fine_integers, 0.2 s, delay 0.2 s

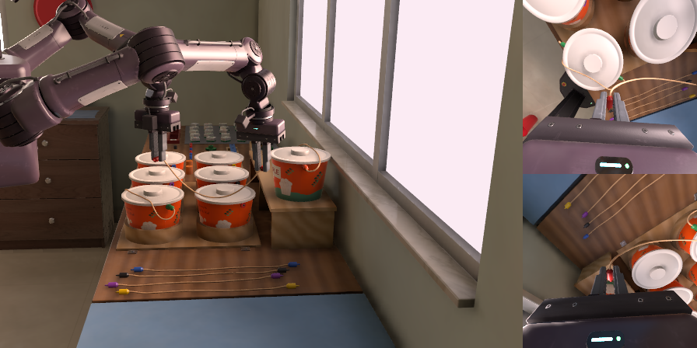R 639 -227 252, 12 8 -99, -59 81 0, 12. L 444 -21 252, 0 -1 -100, 59 -81 1, 12. Base. Camera -90 -1449 644, 49 83 -28, 86 -51 2
63913,-22671,25195,-9278,28561,662,1160,44432,-2094,25185,29785,9713,-60,1160,0,0,0

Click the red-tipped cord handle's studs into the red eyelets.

62501,-20835,24281,-16733,25152,1228,758,49716,3508,24233,26078,17437,70,761,5,20,1
